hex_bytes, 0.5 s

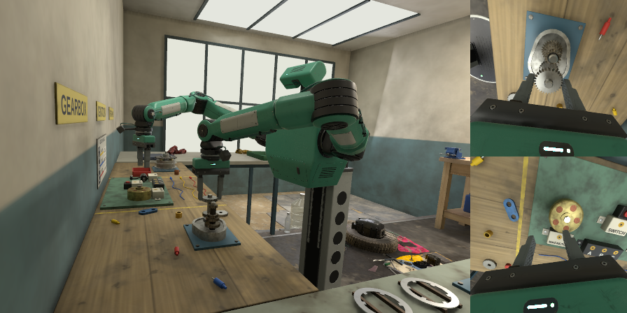R -374 189 1101, 0 100 0, -70 0 72, 50. L -69 236 831, 0 100 0, -94 0 -35, 51. Base. Camera 360, 1 12 99, 100 -5 0

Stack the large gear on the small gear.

8008008008008008008B08078039AD8008008009FB800800800
